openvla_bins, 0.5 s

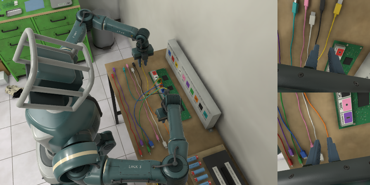R 132 133 1142, -3 47 88, 94 -28 18, 17. L 22 -164 1343, 1 58 82, 94 -27 18, 23. Base. Camera 1112, 0 -57 -82

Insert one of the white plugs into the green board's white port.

108 150 121 60 148 115 39 101 125 140 188 111 141 52 128 128 128
